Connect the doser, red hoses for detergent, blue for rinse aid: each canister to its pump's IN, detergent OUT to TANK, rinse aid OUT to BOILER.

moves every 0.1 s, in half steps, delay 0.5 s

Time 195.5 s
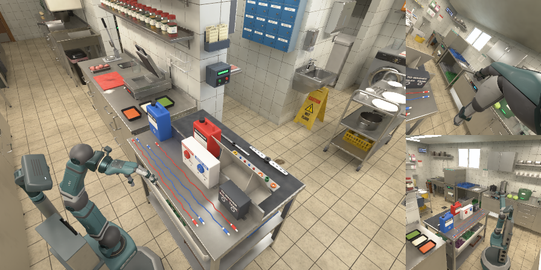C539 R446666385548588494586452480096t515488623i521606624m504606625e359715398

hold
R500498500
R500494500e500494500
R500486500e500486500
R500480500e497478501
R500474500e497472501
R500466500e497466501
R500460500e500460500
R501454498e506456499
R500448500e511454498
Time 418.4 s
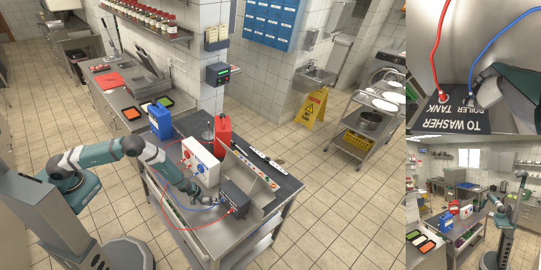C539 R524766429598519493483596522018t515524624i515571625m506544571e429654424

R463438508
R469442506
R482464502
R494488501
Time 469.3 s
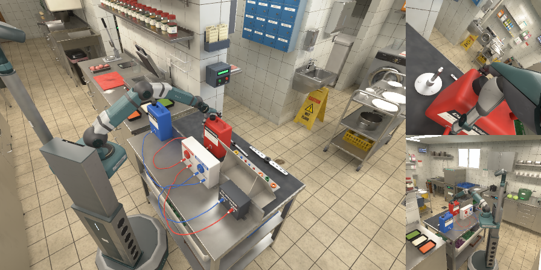C539 R518724565505600499582496557096t515478617i521621615m504617619e427632504

Rt502539506i500473509m500482504
Rt502541504i500471508m500481503
Rt502536502i499473507m500481503
Rt502533502i499473507
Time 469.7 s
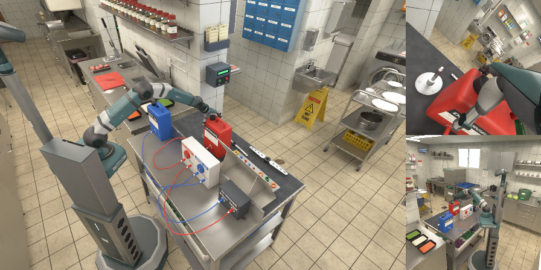C539 R518725565505600499582497557096t515480618i521622614m504618618e427632504

Rm500480503
hold
Rt503533501
hold
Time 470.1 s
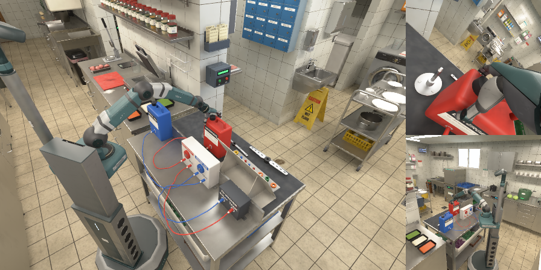C539 R518724565505600499582496557096t516495622i521615617m504615620e427632504

hold
hold
hold
hold
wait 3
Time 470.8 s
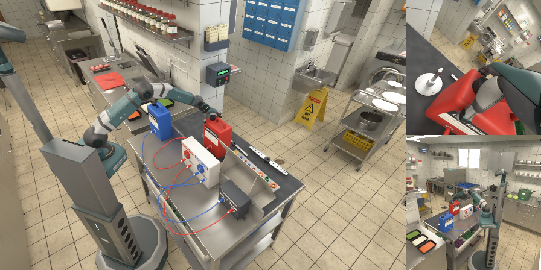C539 R518724565505600499582497557096t514494623i520614617m503614620e427633504

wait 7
R495506494501504503500t505533501i500473507
R491504492504508505500
R490504490504510505500
R488502489505510506500
R486502485507514507500t506535501i499474507m500481503
R487502484509518508500
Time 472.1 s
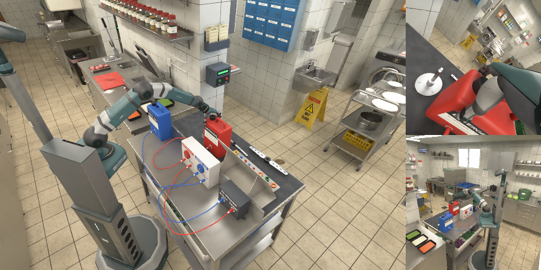C539 R518724565505600499582497557096t514495623i520615617m503614620e427632504

R488502482512522508500
R491502477513524509500
R493502475516526509500
R494502474518528510500t516533501
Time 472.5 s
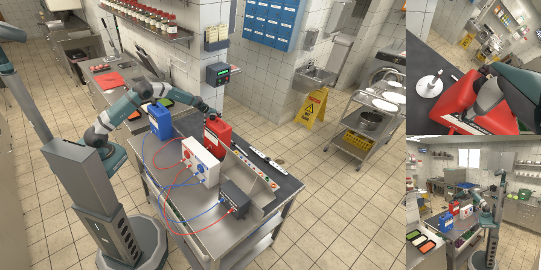C539 R517724566502600503585496552096t508496623i522615617m504616620e427631504

R495502475512522508500t519533501
Rt523532502i492474507m496477504
R501504477t525532502
hold
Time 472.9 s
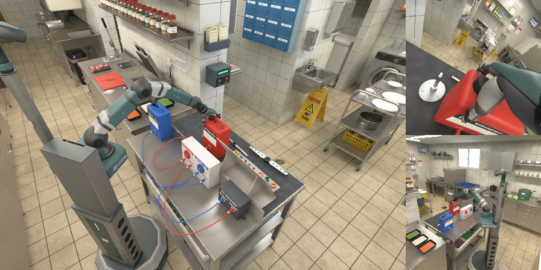C539 R515724566499599512591496541096t502497622i526615617m506617619e426630503

Rt525533501i491473506m495477504
hold
Rt524533500i491473506
R500506478503510507500
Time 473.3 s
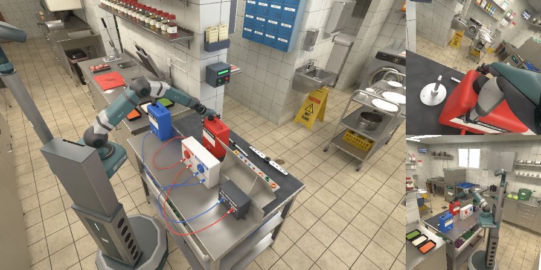C539 R514723565498598518594495534096t500498622i527615617m507618619e425628503

hold
hold
hold
hold
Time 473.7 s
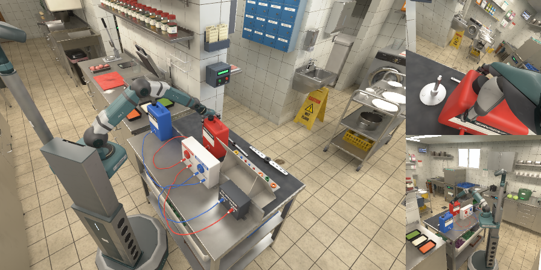C539 R514723565499598518594495534096t505497623i525615617m505618619e425628502

hold
hold
R495500487493496503500t515533500m500478504
R492496490484486501500
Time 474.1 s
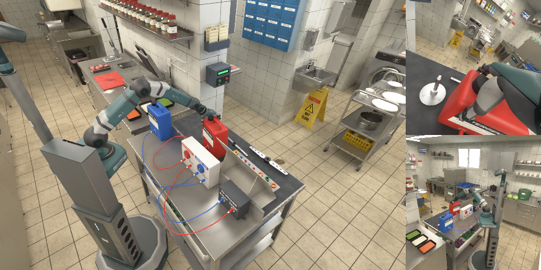C539 R514723565499598518594495534096t509497623i523616617m504618619e425628502

R488492492483482500500t510533500
R485490494484482499500t505533500m502479504
R481488492486484500500t500532499
R478486492488486499500t496533499i500472507m504480503
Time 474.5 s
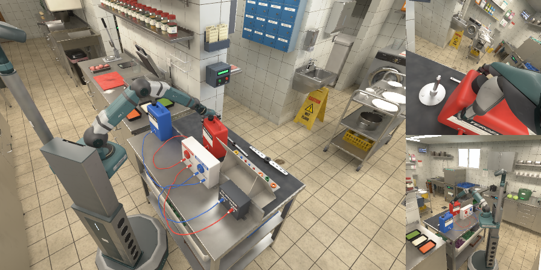C539 R515723565499598517594495534096t513497624i523616616m503617619e425628502

R480484491491488499500t493533499
R482482488491490499500t493533499i500472507m504481503
R483482486492490497500t498534500i500473508m501481503
R486480485493490495500
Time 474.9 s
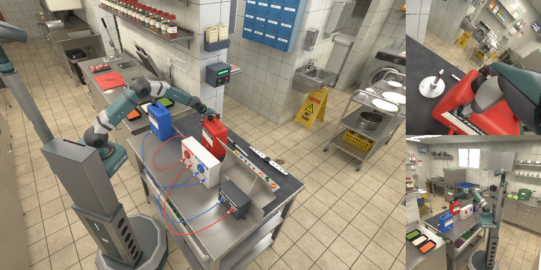C539 R514723564501600506588497548096t522497624i518616616m501616620e425628502

R487480484493490495500
R487482484493490495500
R488482482495490494500
R489482480495490494500
